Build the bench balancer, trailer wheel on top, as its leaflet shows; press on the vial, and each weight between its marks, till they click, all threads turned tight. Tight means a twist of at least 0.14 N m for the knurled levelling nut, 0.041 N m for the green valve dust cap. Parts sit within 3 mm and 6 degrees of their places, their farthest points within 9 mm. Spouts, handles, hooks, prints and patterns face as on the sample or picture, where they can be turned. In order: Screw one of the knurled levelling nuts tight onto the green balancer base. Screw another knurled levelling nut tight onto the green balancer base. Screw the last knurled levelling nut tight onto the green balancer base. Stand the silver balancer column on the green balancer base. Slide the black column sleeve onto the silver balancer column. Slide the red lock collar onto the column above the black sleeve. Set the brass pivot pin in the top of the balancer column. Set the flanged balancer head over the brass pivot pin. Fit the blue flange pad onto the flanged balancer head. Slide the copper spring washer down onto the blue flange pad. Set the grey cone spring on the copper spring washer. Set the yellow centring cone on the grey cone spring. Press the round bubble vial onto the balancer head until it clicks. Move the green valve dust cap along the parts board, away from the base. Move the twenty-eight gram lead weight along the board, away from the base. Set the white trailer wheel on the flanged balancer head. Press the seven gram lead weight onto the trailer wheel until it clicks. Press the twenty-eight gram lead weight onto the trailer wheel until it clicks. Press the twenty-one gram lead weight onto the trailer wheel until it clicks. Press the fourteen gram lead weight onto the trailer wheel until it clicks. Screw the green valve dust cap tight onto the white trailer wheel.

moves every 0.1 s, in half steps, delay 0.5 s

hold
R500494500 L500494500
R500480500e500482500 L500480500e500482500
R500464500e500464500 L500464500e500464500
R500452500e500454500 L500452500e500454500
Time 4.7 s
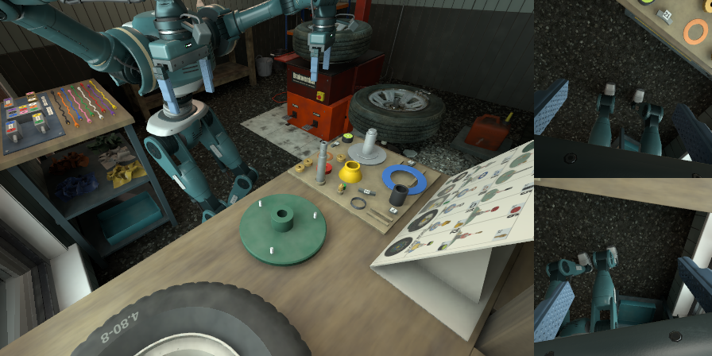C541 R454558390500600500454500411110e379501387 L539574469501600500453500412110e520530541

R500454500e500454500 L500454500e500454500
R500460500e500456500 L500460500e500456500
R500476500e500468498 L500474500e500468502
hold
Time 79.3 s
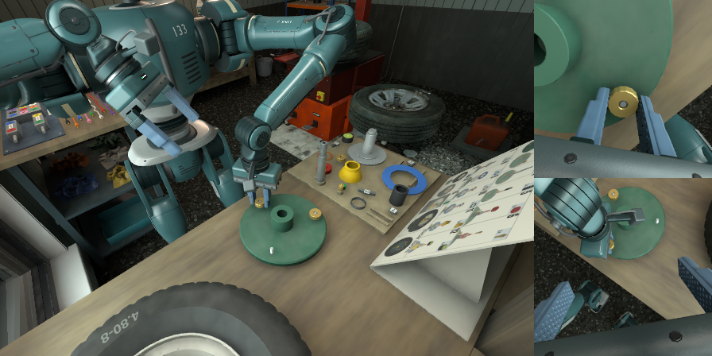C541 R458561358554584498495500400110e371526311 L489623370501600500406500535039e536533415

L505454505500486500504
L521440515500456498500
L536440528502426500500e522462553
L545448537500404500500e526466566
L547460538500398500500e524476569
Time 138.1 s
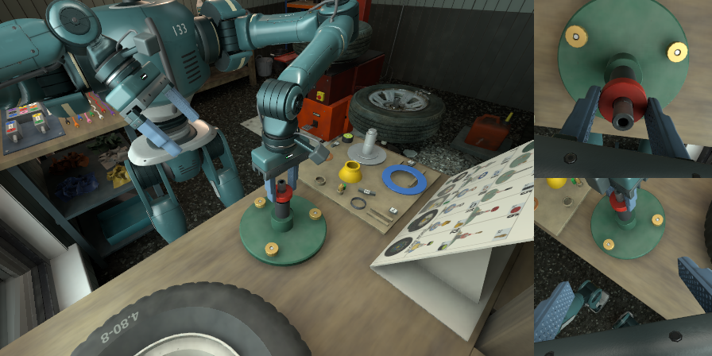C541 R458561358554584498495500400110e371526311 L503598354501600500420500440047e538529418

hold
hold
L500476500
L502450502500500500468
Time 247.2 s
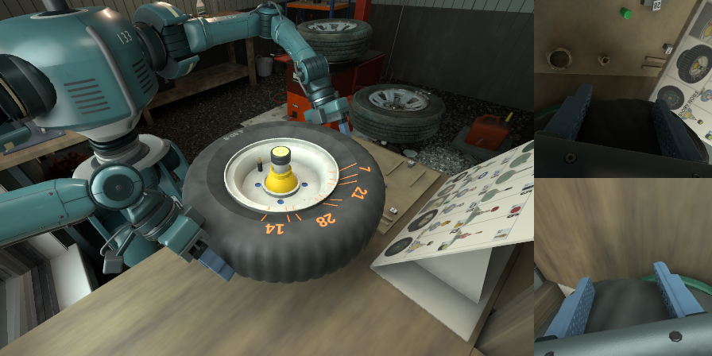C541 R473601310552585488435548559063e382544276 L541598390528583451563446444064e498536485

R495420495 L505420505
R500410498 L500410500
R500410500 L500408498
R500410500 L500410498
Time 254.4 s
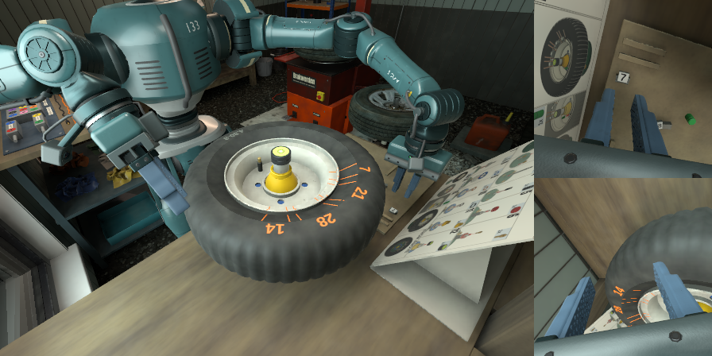C541 R466564315547583471462549579063e366528321 L574612362500600500430500571019e550541431

L498516498
L498532498
L498542498502500500500
L500538498
L500532500
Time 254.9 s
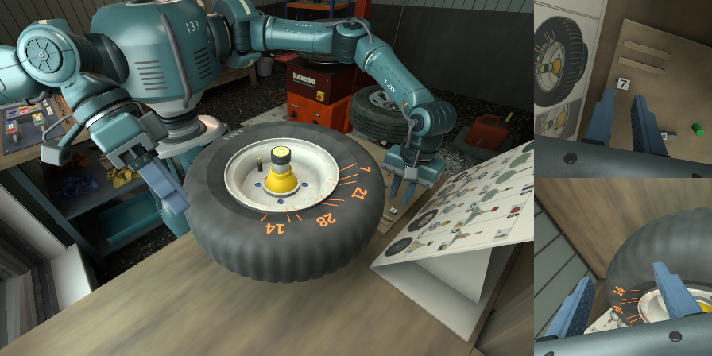C541 R466563315547583471462549579063e366528321 L575615362500600499430501571019e550541431

L500520500
L500510500
L500504500
hold
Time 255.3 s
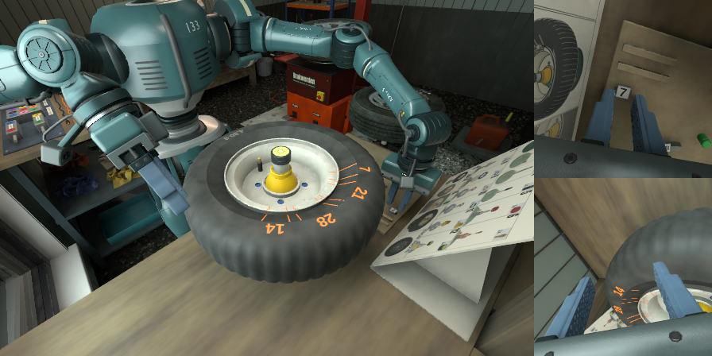C541 R466564315547583471462549579063e366528321 L574623362500600500430500571019e549545429

L500502500500500500490
hold
hold
hold
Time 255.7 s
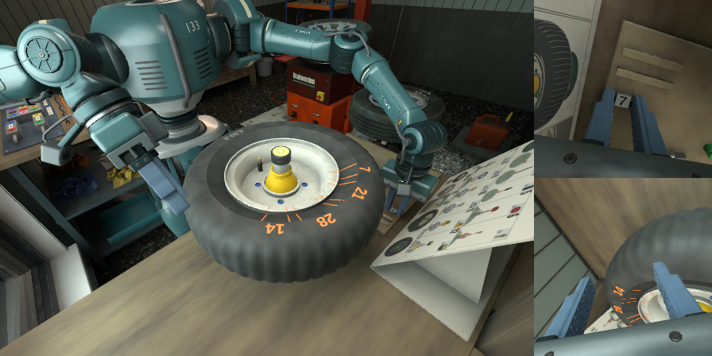C541 R465563315547583471462549579063e366528321 L574625362500600500430500571019e548547428

hold
hold
hold
hold
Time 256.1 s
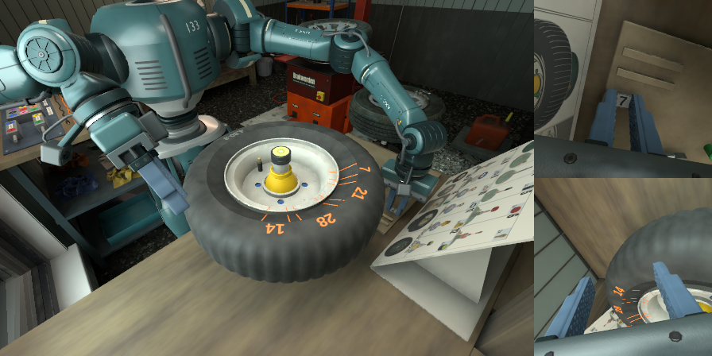C541 R465563315547583471462549579063e366528321 L574625362500600500430500571015e548547428

R504504522503470506528 L500478500
R506510546504436513500 L500452500
R503514564504412520500 L500426498
R503514575502400524500 L500414500
R504516577498394525500 L500408500
R501514573494392523500 L500408500500502502500
R498516569490392522500e568494494 L496408499500512502500
R498516567485394521500 L489410496500528500500e499456504
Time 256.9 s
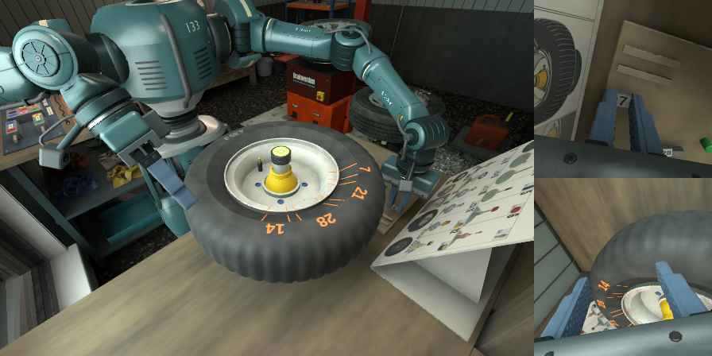C541 R466565321548587487438544565077e367530321 L574619362500600500430500571015e550542430

R499514565481396518500 L476416492500558500500e496456503
R499514561478396512500 L468422490500586500500
R500514559475396509500 L461428489500602500500
R502514559474398505500 L461434487500606500500
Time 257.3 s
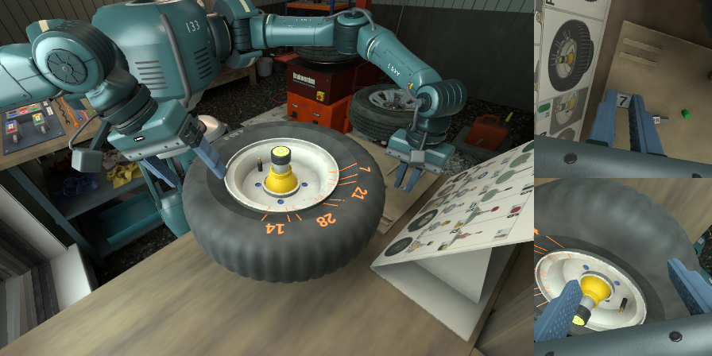C541 R467568336530594515405530502091e379530319 L574600362500600500431500572015e551534433

R505512552478410502500 L461446487500604500500
R505510542482424499500 L461456489500606502500
R504506524489454498500 L461468489500606502500
R501502508 L461478489500606500500
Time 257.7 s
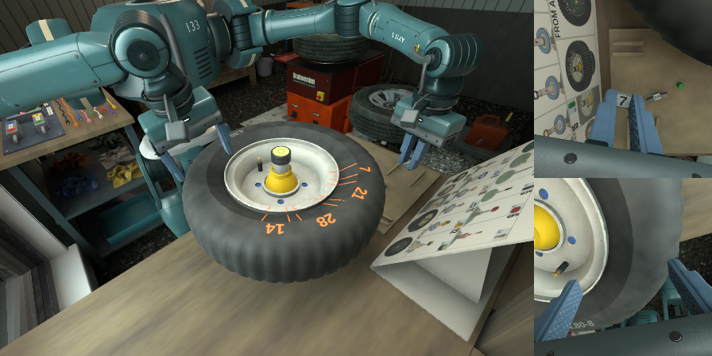C541 R466571348508598516422516440091e391528319 L570585361500600500462500593015e550527433

L459490487500606500500
L459496487500606500500
L461500489500606502500e494496491
L461500489500606502500
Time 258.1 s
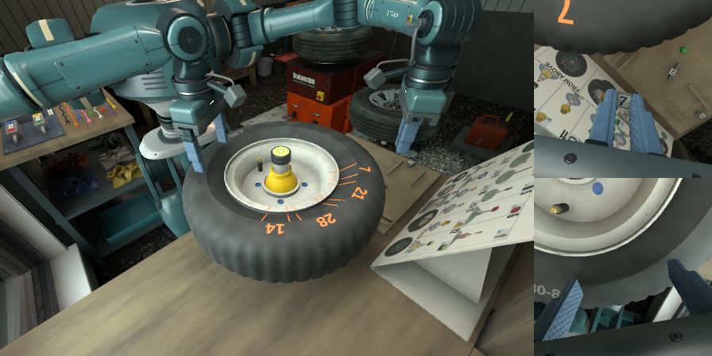C541 R467574360499600500480500402091e404527321 L561572358500600500545500589015e549523432

L461500487500604502500
L461502487500604500500
L461500489498606500500
L461500489500606500500
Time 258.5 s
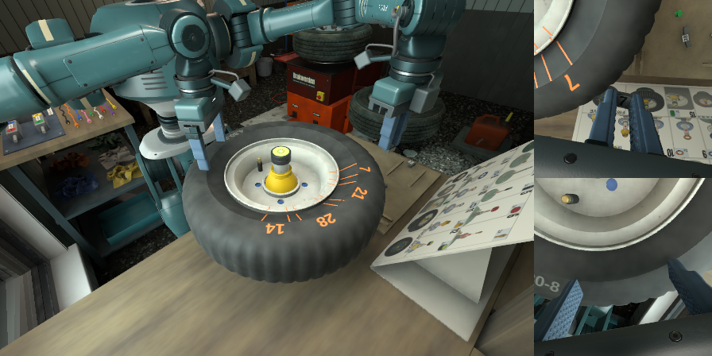C541 R467574360500600499483499402091e403527321 L552570356500600500594500534015e548522430

L461500489500604502500
L459502487500606502500
L461502489498606500500
L463504488498602500500
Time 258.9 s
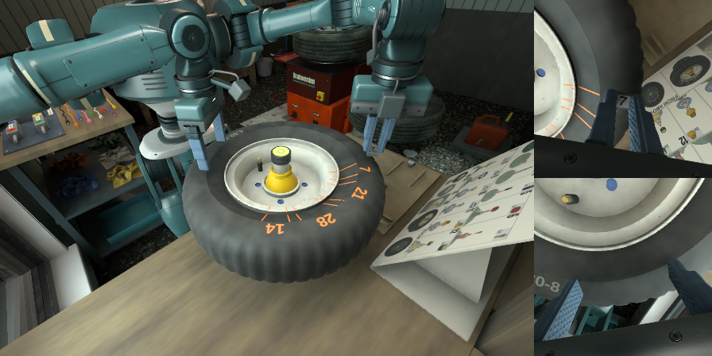C541 R467574360500600500482500402091e403528321 L544570353500600500592500460015e547523427

L468514491500586500500
L476524492500566500500
L487520496500536500500e497500492
Re498492500 Le498496498
